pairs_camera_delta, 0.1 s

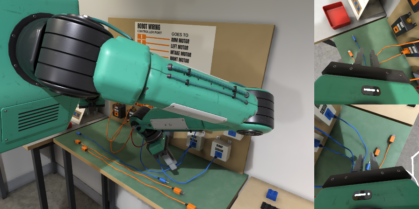R 59 219 841, 53 81 25, -9 34 -93, 21. L -313 37 1092, -22 55 80, 95 -7 31, 21. Base. Camera 1385, 5 -94 -35

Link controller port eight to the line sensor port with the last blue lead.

R: position x=-24 y=+10 z=+1 rotation rx=-0.5 ry=+8.9 rz=+3.3 | L: position x=-42 y=+29 z=+24 rotation rx=+0.4 ry=-8.9 rz=-3.3 | base forward=+0 left=+0 turn_left=+0.0
